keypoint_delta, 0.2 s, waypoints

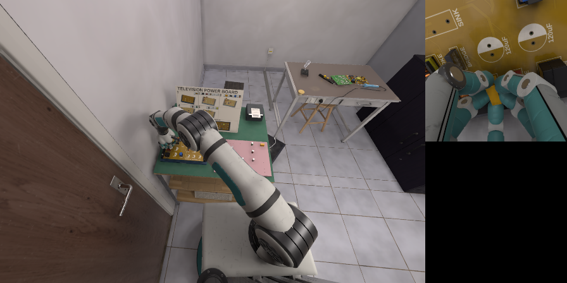R -271 844 567, 0 100 4, -97 1 -24, 15, tips 0 -18 146, 9 -3 145, 5 8 146, -12 16 145, -12 -4 146. Base. Camera 896, 0 82 58, 100 0 0

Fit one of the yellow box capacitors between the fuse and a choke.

R500506500486500496515500503t499521486i475507480m483479480r514475481l534510470 B500500500
